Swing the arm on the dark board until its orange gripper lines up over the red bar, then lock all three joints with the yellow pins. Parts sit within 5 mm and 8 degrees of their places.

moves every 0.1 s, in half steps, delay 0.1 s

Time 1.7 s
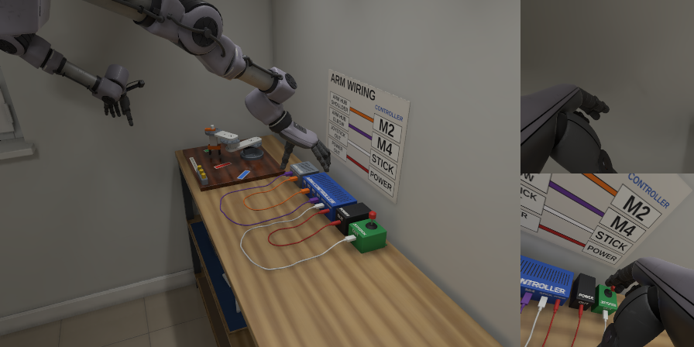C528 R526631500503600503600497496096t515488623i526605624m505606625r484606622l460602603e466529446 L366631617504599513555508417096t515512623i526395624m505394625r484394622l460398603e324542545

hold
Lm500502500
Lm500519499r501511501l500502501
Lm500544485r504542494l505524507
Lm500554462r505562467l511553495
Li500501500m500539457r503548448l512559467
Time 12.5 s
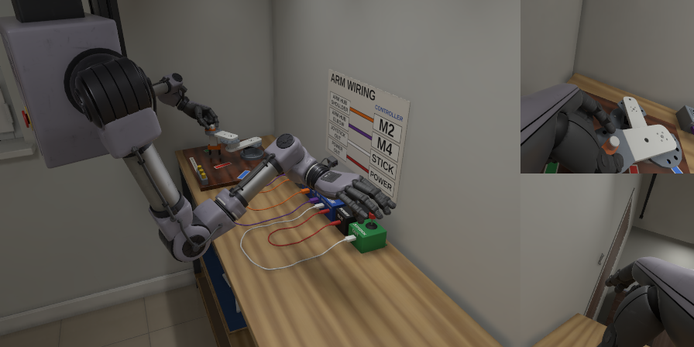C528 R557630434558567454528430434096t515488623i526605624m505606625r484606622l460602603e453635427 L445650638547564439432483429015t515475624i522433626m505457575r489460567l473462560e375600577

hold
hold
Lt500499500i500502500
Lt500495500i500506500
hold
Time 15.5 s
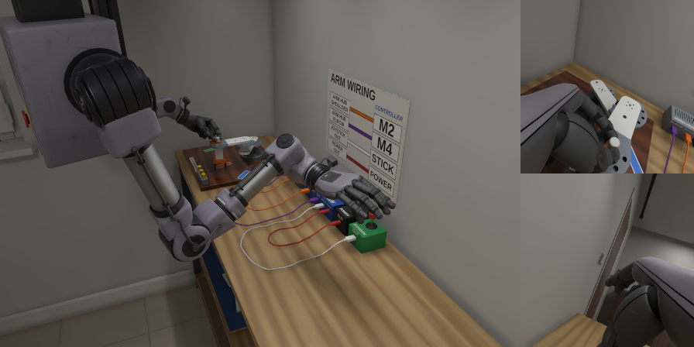C528 R557630434558567454528430434096t515488623i526605624m505606625r484606622l460602603e453635427 L455650602561564454453483414001t514466624i521444626m505455563r488457556l472460550e346615556

L566500439500482500500
L568500446500484500500
L570500455500484500500
L572500463500484500500
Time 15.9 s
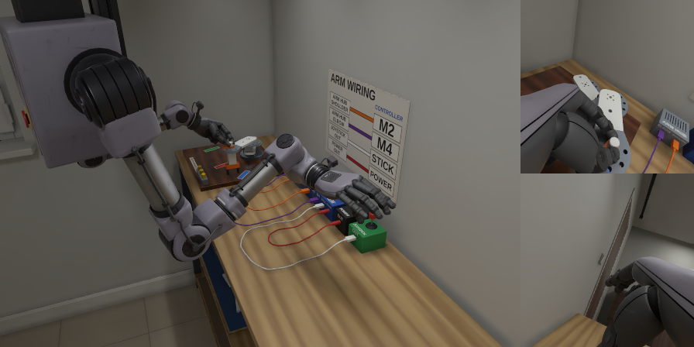C528 R557630434558567454528430434096t515488623i526605624m505606625r484606622l460602603e453635427 L468650591566565462464483408001t514466624i521444626m505455563r488457556l472459550e360630539

L568500475500484498500
L561500486500484498500
L555500492500484500500
L556500499500482500500
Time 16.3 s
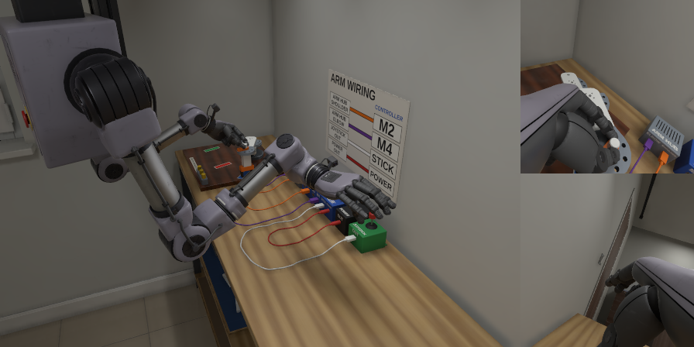C528 R557630434558567454528430434096t515488623i526605624m505606625r484606622l460602603e453635427 L481650586571564470475483405002t514467624i521445625m505455563r488457556l472459550e380636524

L556500505500482500500
L553500510500482500500
L550500516502482500500
L543500518502484500500
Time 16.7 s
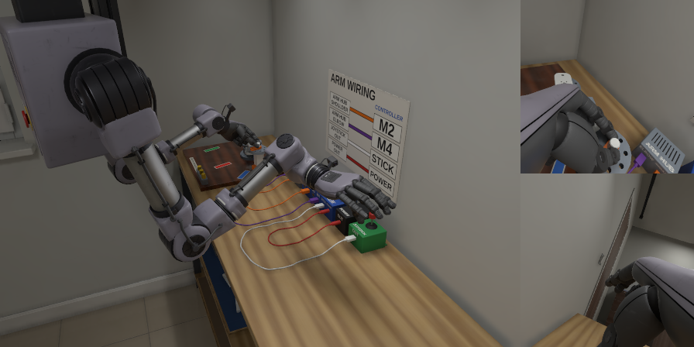C528 R557630434558567454528430434096t515488623i526605624m505606625r484606622l460602603e453635427 L493650587574564479488482402002t514467624i521446625m505455563r488457556l472459550e395635518

L522500513500490500500t506476491i498522489
L495500505500494500500
L463500500
L438500500
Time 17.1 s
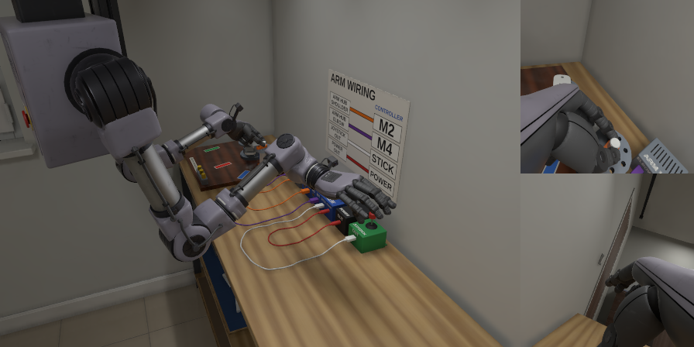C528 R557630434558567454528430434096t515488623i526605624m505606625r484606622l460602603e453635427 L496650589575564484494483402002t514467624i521445625m505455563r488457556l472460550e401633517

L422500508
L414500515
L414500523
L415500531
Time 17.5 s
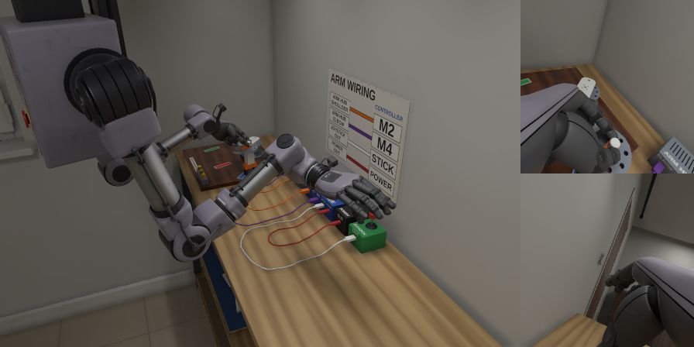C528 R557630434558567454528430434096t515488623i526605624m505606625r484606622l460602603e453635427 L480650591575564485495483402002t515467624i521445625m505455563r488457556l472460550e387636518

L419500541
L427500547
L433500556500496500500
L440500562500492500500
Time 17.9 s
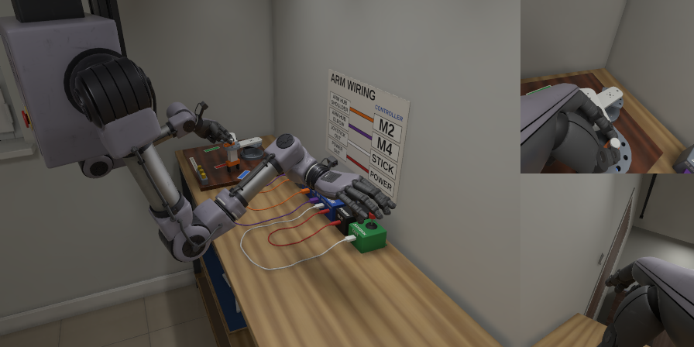C528 R557630434558567454528430434096t515488623i526605624m505606625r484606622l460602603e453635427 L464650600575564485495483402002t515467624i521445625m505455563r488457556l472460550e367634529

L455500561500492500500
L466500558500492500500
L479500544
L488500532500496500500
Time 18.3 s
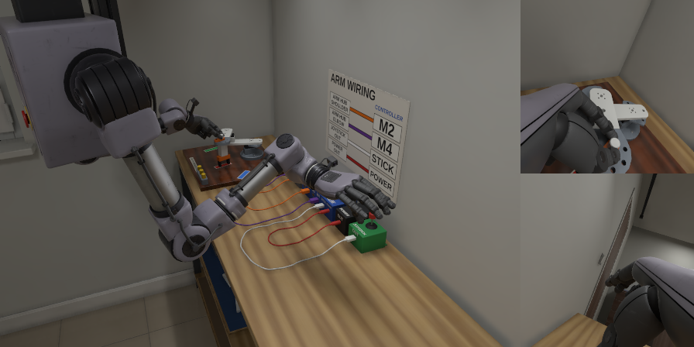C528 R557630434558567454528430434096t515488623i526605624m505606625r484606622l460602603e453635427 L455650612576564489500483402002t514467624i521445625m505455563r488457556l472459550e355628541

L496500516
hold
L500500500
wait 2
L500500502500508500500
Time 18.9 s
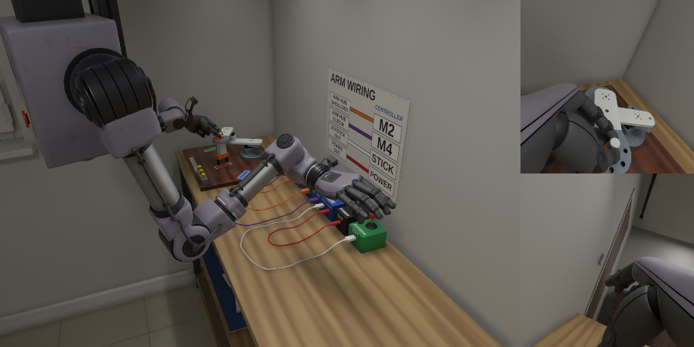C528 R557630434558567454528430434096t515488623i526605624m505606625r484606622l460602603e453635427 L454650615576564490501483402002t514467624i521445626m505455563r488457556l472460550e354626544

L501500504500518500500
L499500506500522500500
L499500504500520500500
L500500502500512500500
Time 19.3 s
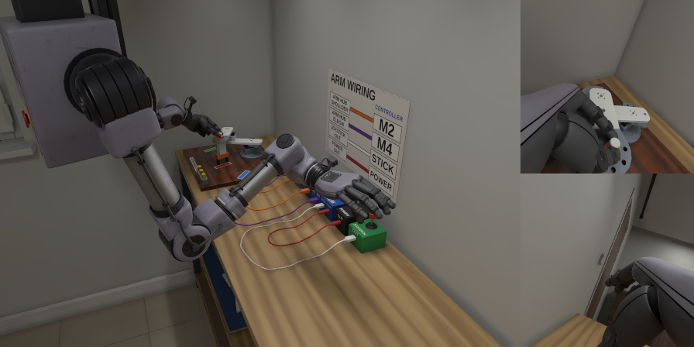C528 R557630434558567454528430434096t515488623i526605624m505606625r484606622l460602603e453635427 L454650616574564481489483402002t515467624i521445626m505455563r488457556l472460550e352623547

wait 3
Lt503488496i499512495
Lt500499500i500500501
Lt500501500i500499500
hold
Lt500500499i500500499
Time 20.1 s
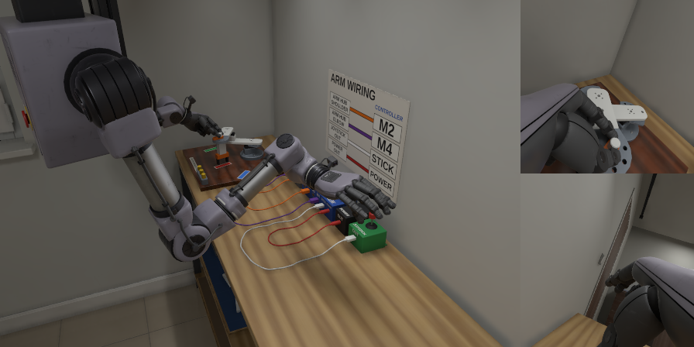C528 R557630434558567454528430434096t515488623i526605624m505606625r484606622l460602603e453635427 L454650616574564478486483403004t514468624i521443627m505455563r488457556l472460550e351622549

Lt500501500i500499500
Lt500505500i500495500m500500501r500500501
Lt501509500i501489499m500501505r500502505l500501504
Lm500501506r500501505
Lt500503500m500500506r500501505l500501504
